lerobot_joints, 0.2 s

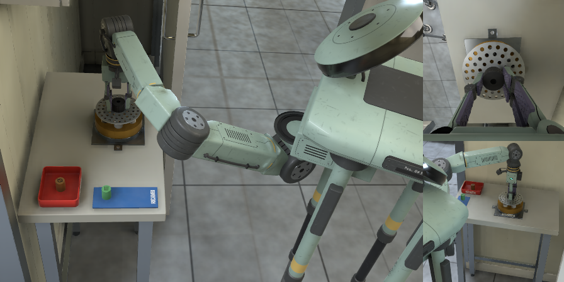R joints -49 116 83 88 63 97 -158, 745 -3 949, 0 0 -100, 91 42 0, 37. Torso joints 552. Camera 204 1013 1919, 17 -70 -69, -93 -34 12
{"j1.pos": -48.5, "j2.pos": 116.4, "j3.pos": 82.8, "j4.pos": 88.2, "j5.pos": 63.4, "j6.pos": 97.3, "j7.pos": -157.8, "grip.pos": 30, "t1.pos": 552.1}

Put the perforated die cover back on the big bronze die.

{"j1.pos": -48.6, "j2.pos": 116.1, "j3.pos": 83.1, "j4.pos": 88.7, "j5.pos": 63.7, "j6.pos": 96.9, "j7.pos": -157.9, "grip.pos": 21, "t1.pos": 552.2}
